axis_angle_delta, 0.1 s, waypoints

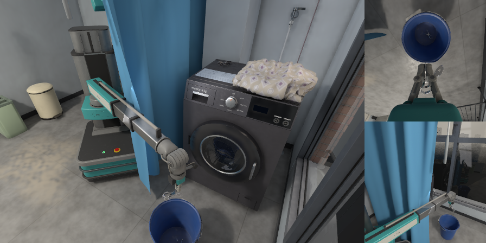R 823 383 524, 1 0 -100, 92 40 0, 1. Camera 1363 263 1292, -79 20 -57, 24 97 1

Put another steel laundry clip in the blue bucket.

position: 0.0 0.0 -0.6; rotation: -0.09 -0.15 0.98 0.8; gripper: 0.0
